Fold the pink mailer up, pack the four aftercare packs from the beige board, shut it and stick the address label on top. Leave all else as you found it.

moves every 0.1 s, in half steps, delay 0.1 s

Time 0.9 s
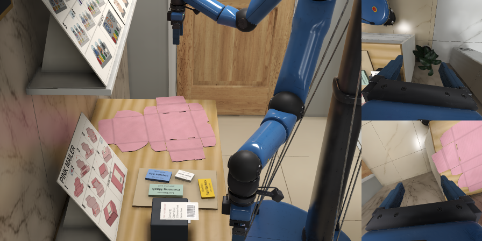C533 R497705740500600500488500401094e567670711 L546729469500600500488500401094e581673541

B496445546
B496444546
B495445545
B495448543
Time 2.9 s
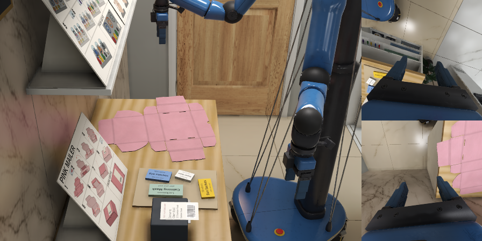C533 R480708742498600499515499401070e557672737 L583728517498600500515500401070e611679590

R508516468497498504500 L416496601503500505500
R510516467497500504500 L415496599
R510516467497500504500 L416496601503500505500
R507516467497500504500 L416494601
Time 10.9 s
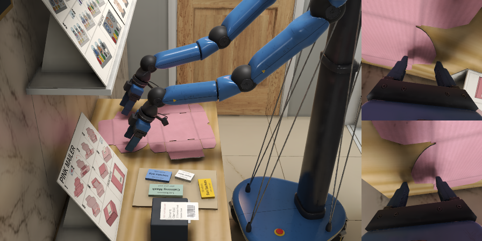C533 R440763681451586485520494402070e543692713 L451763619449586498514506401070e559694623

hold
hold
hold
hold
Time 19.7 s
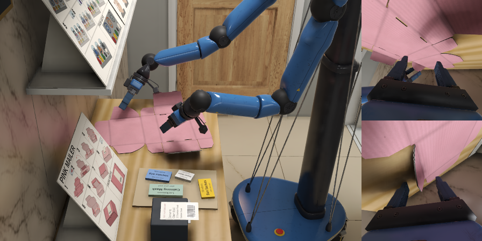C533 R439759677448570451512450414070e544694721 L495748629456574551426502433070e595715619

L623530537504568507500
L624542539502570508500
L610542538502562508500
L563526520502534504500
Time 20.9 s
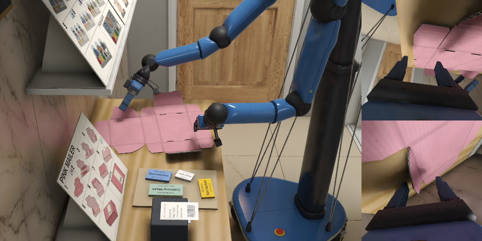C533 R439759675448571452512450414070e544694719 L526758639488571570401497487070e609718622

R500502500500500500460 L502516504500496500460
R499504498500500500460 L502532508500492500460
R499504498500498500460 L503530505500494500460
R501504497 L503518501500498500460
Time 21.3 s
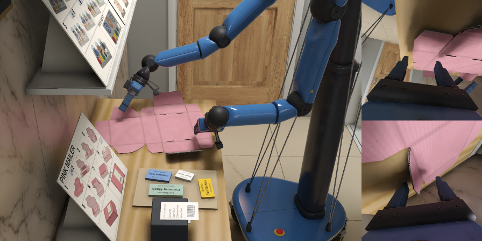C533 R439760675448571452512450414070e544694719 L526762640486571569401497483061e611719622

R500504500500498500460 L500516500501500502460
R499506498500498500460 L500520500501500502461
R499506498498498501466 L500520500500500500500
R499506498 L500524500
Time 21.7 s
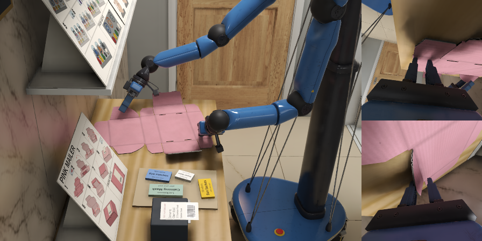C533 R439761675449570450514450415030e542692719 L527765640485570570402496483016e611719622

R497504499501500502500 L503524501
R497498499499500503500 L503524501
R499480498496498509500
R504456500491496516500
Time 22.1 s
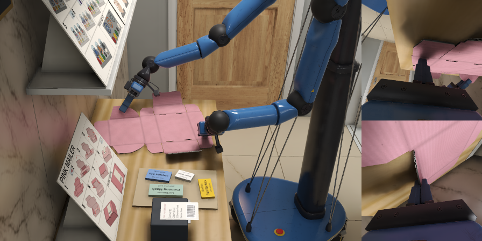C533 R439760675448569449516449415006e543692719 L526765640485569570402495483000e611718622

R518424504485490522500
R530400509479482525500
R548382513475474534500
R568368515471468543500
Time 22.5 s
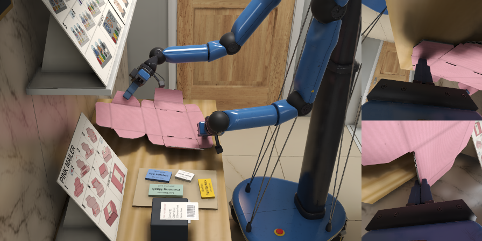C533 R445742676442551437533444424006e555703724 L526765640484569571402495483000e611719622

R586370519471460550500
R603384521474452553500
R602408519484452550500
R592434518491454546500
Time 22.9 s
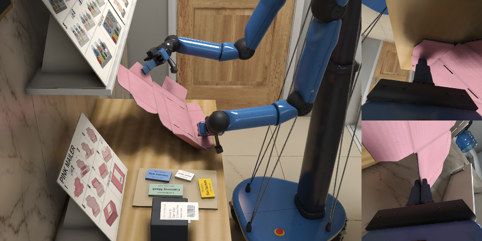C533 R465715681451515414571451450007e572713731 L526765640484569571402495483000e611719622

R567460514497464536500
R537480509500478525500
R519496506506480524500
R511510503508476527500
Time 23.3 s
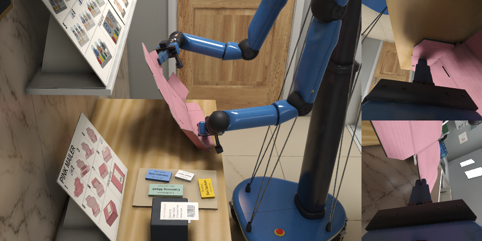C533 R479707684469502405591471470003e576714734 L526765640484569571402495483000e611719622

R506540503514470538500
R506574503523464551500
R519606501530464559500
R534624500532466562500
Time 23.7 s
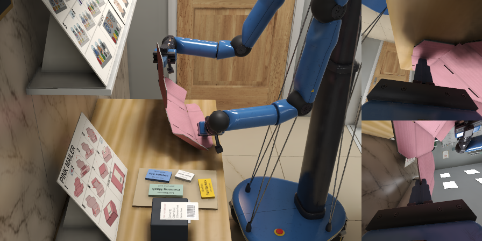C533 R482720686490505401599509490003e567710736 L526765640484569570402495483000e611718622

R549616503533470569500
R562594505531474574500
R562574505529480573500
R553560505527486565500
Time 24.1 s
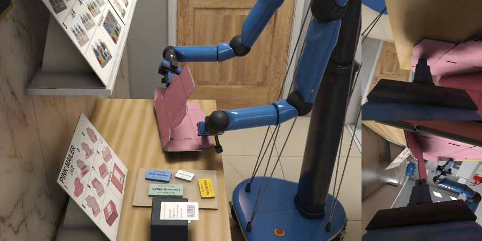C533 R494739688500521402579560513003e571712736 L526765640484569571402495483000e611719622

R537544500522490549500
R520530498516496530500 L504526500
R509522495512500514500
hold
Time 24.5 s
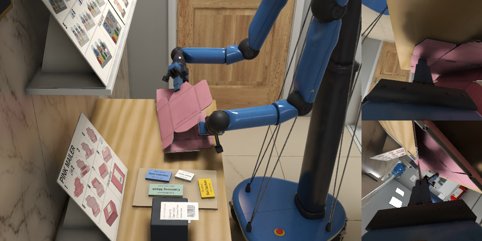C533 R499744690498529404558578522002e578715736 L526765640484569570402495483000e611719622

R483496486505506477500
R460474481502514446500
R433464477502524421500
R411462476503534405500
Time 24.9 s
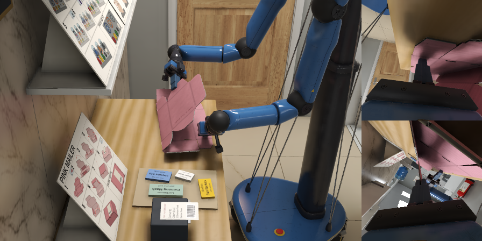C533 R492739688500529404583554516002e570712736 L526765640484569570402495483000e611719622

R397472474509540399500
R393488474515542398500
R400504475522538406500 L504522503
R411516478525532420500 L504514503
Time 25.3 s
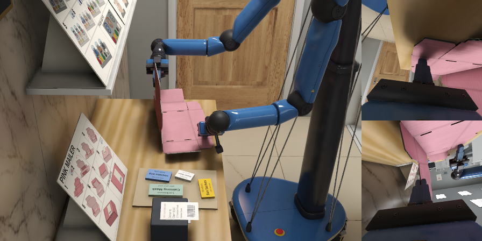C533 R473734684498535406599491494002e556704735 L526765639484569570402495483000e611719622

R431518483524524439500 L505502504
R463512491514514467500 L505480504
L504466503
L503474501
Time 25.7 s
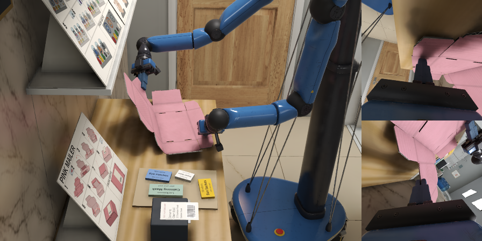C533 R461737681499546411588457478002e540691733 L526762640485570570402496483000e612719622

hold
hold
hold
hold
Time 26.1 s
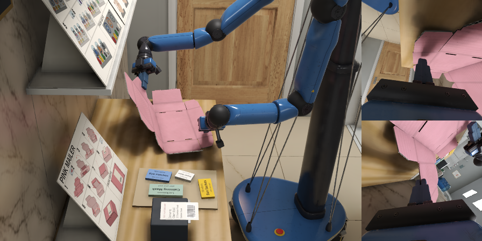C533 R462737681499546411588458477002e540692733 L527760640485571569402496483000e612719623

hold
R500500500 L500500500
R500502500
hold
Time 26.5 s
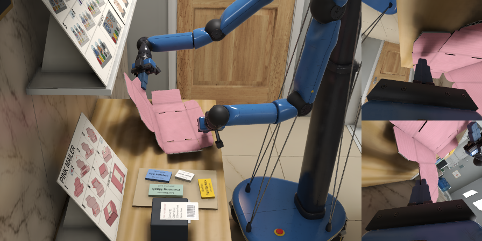C533 R462737681499546411588458477002e540691733 L526760640486570569402496483000e611719622

hold
R499500503502500499540 L501490502500496500540
R500496504502500499540 L502482504498492501540
R501490515501498502540 L502486504494494501540
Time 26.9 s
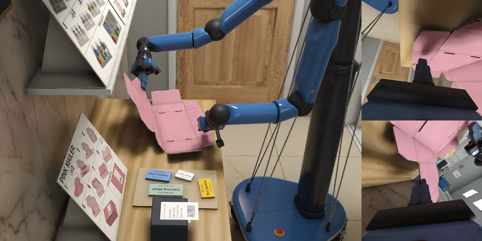C533 R461737681499546411587457477002e540691733 L526758640484571569402496481000e612719623

R503484530501500502540 L501492502488498500540
R502478545500500500536 L501496502487498501540
R506476552 L501498502487498501540
R536480544506494503500 L500498504487500501540
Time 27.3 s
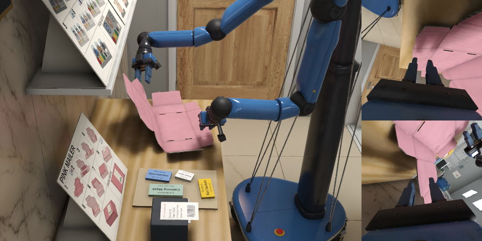C533 R462733689499546411588458477042e541692736 L527757640482576562402494479033e614719624

R570494528513490507500 L499498503485500501531
R590518489520482512500 L503498501485498501500
R593538454527474517500 L503498501488498502500
R578546430531470519500 L503500501488500502500
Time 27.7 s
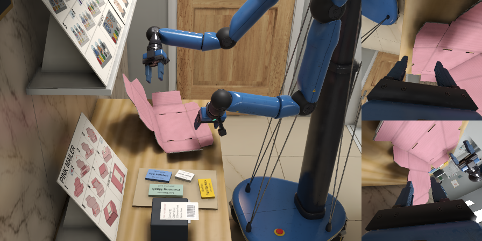C533 R477734691504557418593467481045e552702736 L527756641481582553403491479071e615719624

R555546422531470519500 L501500502487500501500
R536544412531472519500 L499500503487498501500
R525544404531472519500 L499500503485498501500
R516546405531472519500 L501500502485498501500
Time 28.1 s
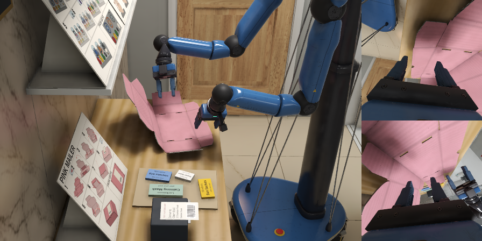C533 R488744673510576436599485497045e561707726 L527757642480587544403488479071e617719625

R511554412531472519500 L503504501487500501500
R507570425531472519500 L503516501
R502580442528474519500 L501526502
R501552468518484513500 L501520502
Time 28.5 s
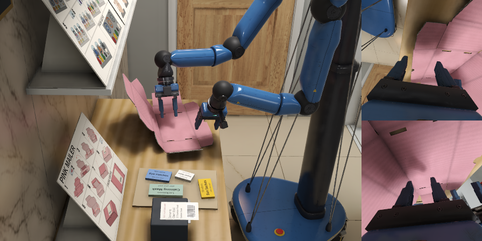C533 R490761653509591460598498519045e557702710 L527760642479590538403486480071e618719625

R501516493
L501500502
hold
hold
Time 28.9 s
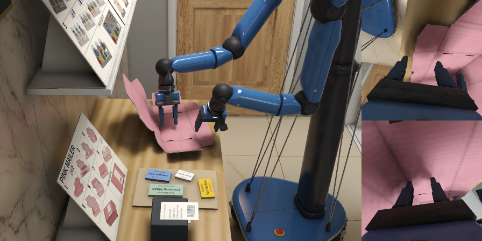C533 R490763653508593463598500521045e558702709 L527761642479590538403486480071e618719626

hold
hold
L502500499
R500500500
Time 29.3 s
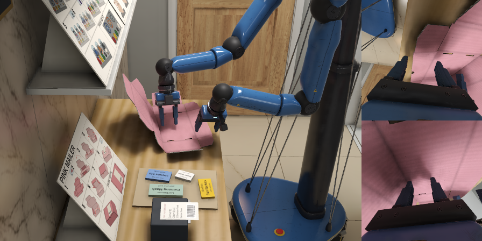C533 R490763652508593463598500521045e558702709 L527761642479590538403486480071e618719626

hold
L500498500
hold
R501504502500502500500 L498504501
R502512508500504500500 L496516505
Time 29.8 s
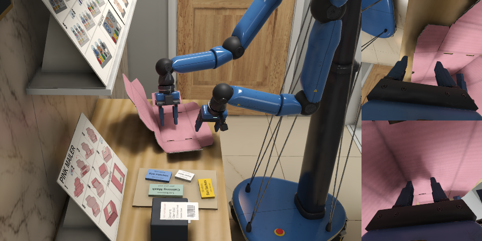C533 R490763652508593463598500521045e558702709 L527761642479590538403486480071e618719626

R504518511 L494520506498502501500
R501522506 L495518503
R499520503 L491510500
R500520500 L487504498
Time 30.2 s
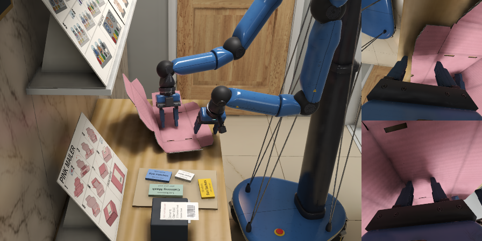C533 R491766654507593463598500519045e558702710 L526765643479591537403486481071e617719626

R500524500 L484500495
R500524500502500499500 L484498495
L485490497
L483480498
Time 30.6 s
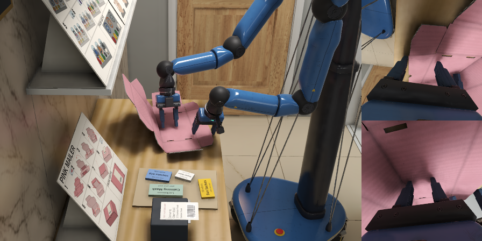C533 R491766654507593463598500519045e557702709 L524764642479590537403485481071e615719625

L477472496
L472466495
L464464492
L455466493
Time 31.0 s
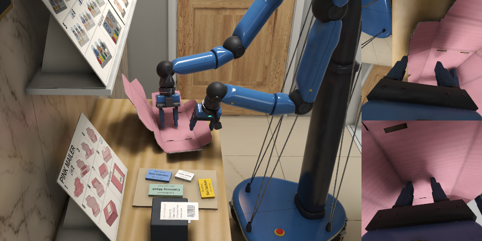C533 R491766654507593463598500519045e557702709 L521757642480591537403486481072e609718625

L448472492
L440484490
L436498487
R503524501 L436512487
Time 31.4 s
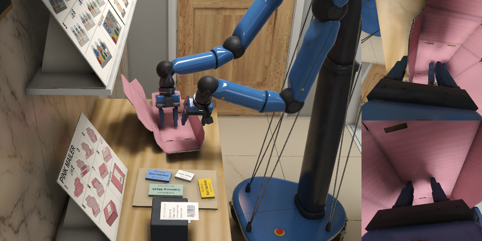C533 R490766654507593463598500519045e557702709 L512752640480591537403486481071e601717624

L443522488
L454528491
L467528493
L479520495
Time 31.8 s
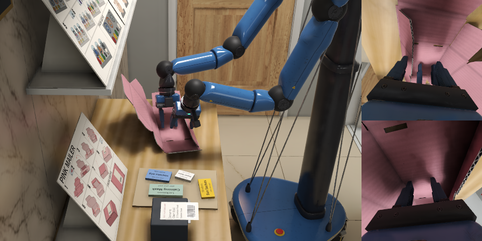C533 R490766654507593463598500519045e557702709 L502755638480591537403486481071e591714623

L489514497
hold
L497502499
L505488502
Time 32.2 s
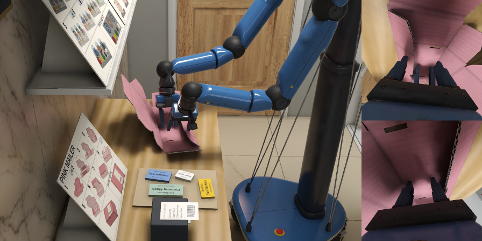C533 R490766654507593463598500519045e557702709 L500757638480591537403486481071e590713623

L515474503
L526462506
L531458506500500500500
L528458505
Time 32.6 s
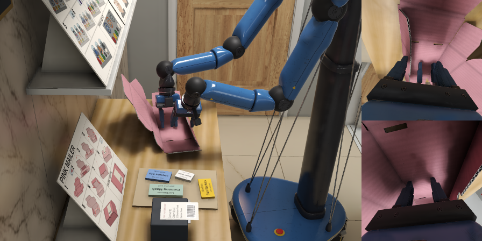C533 R490766654507593463598500519045e557702709 L504752638479591537403486481071e593715623

L520470503
L508488502
hold
hold
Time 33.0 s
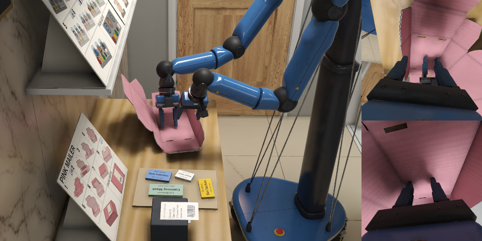C533 R490766654507593463598500519045e557702709 L509745639479591537403485481071e596716624

hold
hold
hold
L493504499
hold
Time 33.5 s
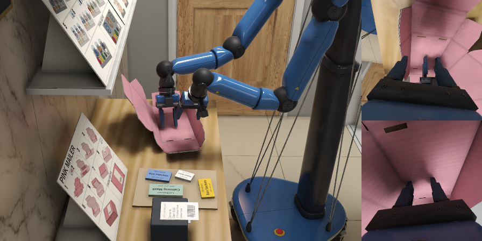C533 R490766654507593463598500519045e557702709 L509745639479591537403486481071e596715624

L493504499
hold
hold
L537502473501486497460
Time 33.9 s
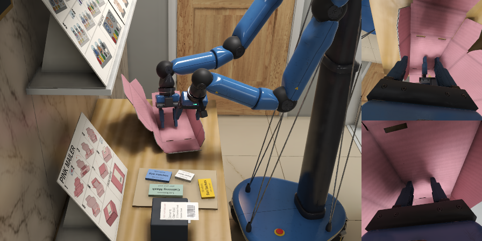C533 R490766654507593463598500519045e557702709 L508745639479591537403486481071e596715624

L577500449503472496460
L587500450503468496460
L576506460503468496460
L566536471502466495460
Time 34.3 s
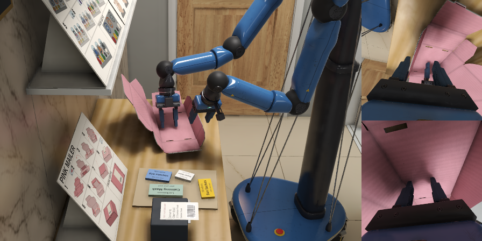C533 R490766654507593463598500519045e557702709 L522745631475590535407488465051e610718624

L553568480502468495464
L518586488501478497500
L479584491499490498500
L451556486499496498500
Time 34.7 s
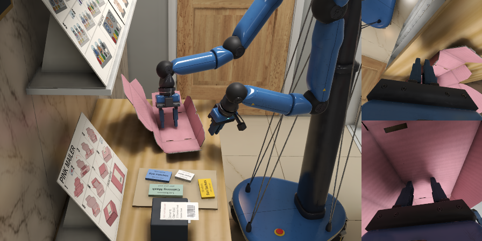C533 R490766654507593463598500519045e557702709 L532759627470591529417490445000e625719626

L437522480
L432498487500500500500
L428484503
L432480526
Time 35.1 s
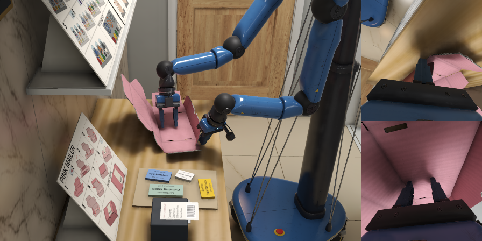C533 R490766654507593463598500519045e557702709 L521764624470591529418491444000e615719624

L444484547
L466492562
L484502566
L499506556
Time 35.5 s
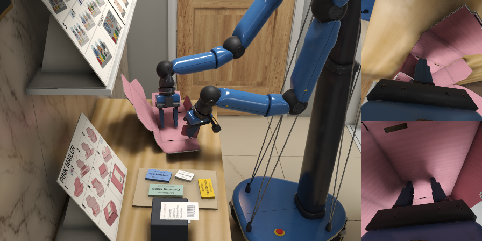C533 R490766654507593463598500519045e557702709 L510760635470591529418491444000e606718625

L509510541
L507508521
L499504503
L488498474
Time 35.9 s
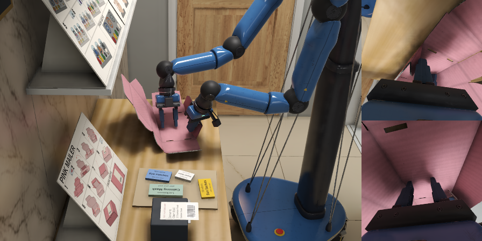C533 R490766654507593463598500519045e557702709 L511761642470591529418490444000e608718626

L479494445
L476488419
L471482406
L455482406
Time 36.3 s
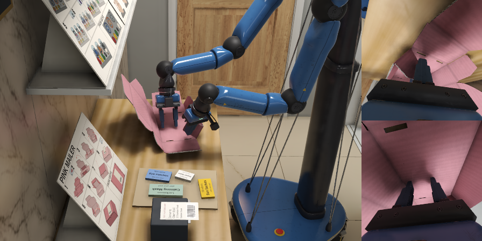C533 R490766654507593463598500519045e557702709 L508759629470591529418490444000e602717622

L437484414
L422490424
L411496437
L402506451
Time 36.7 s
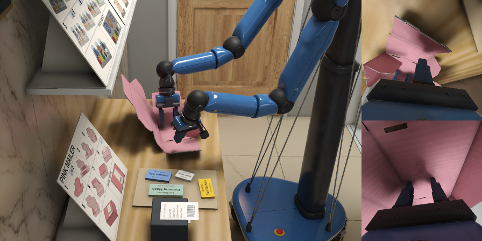C533 R490766654507593463598500519045e557702709 L494755611470591530417491444000e584710615

L398516467
L406530504
L429540541
L483538557
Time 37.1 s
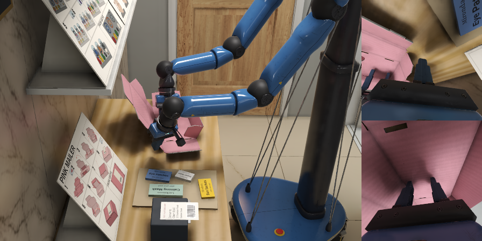C533 R490766654507593463598500519045e558702709 L474760608470591530417491444000e566699612

L536528553
L555518529
L554516516
L554512520
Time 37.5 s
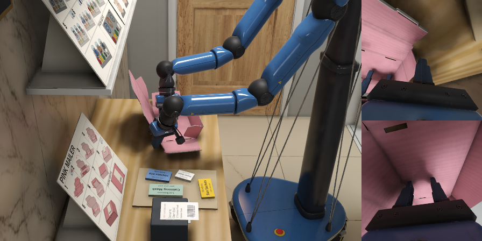C533 R490766654507593463598500519045e557702709 L480761615468590529418489444000e577706616

L554502532
L539494554
L521490568
L499494573
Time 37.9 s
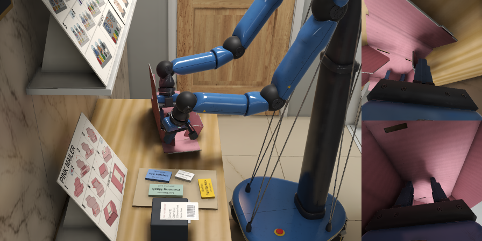C533 R490766654507593463598500519045e557702709 L490759624469591529418490444000e586712620

L484502566
L475510550
L474514535
L480512518
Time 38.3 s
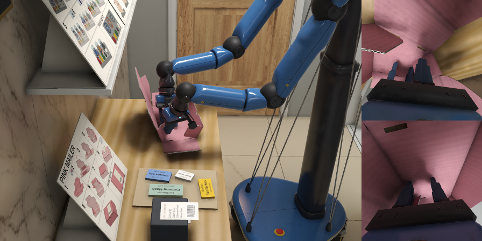C533 R490766654507593463598500519045e557702709 L488759635470591529418490444000e585711623

L491504500
L513496477
L531488456
L546488438498506501500
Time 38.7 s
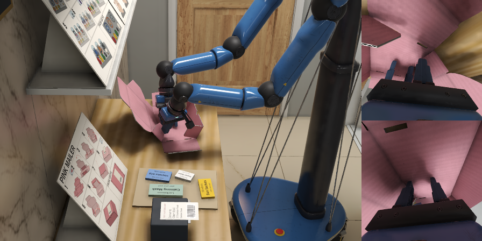C533 R490766654507593463598500519045e557702709 L487760636470591529418490444000e584711623

L553490430496516502500
L550488425497522499500
L543484420498526496500
L536484416498528496500
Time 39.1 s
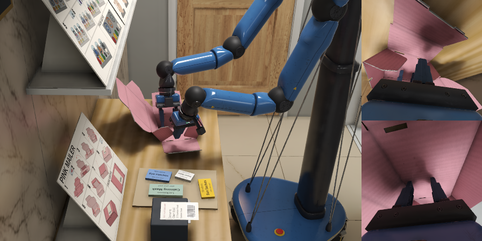C533 R490766654507593463598500519045e557702709 L499756621472591530413489453000e592714619

L530488413497530499500
L522504411497532499500
L516518416498530496500
L506516449498518496500
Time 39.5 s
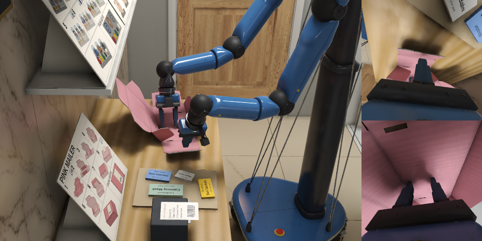C533 R490766654507593463598500519045e557702709 L506754602480592534404488474000e590713612

L499508482499506498500
hold
hold
L496524500
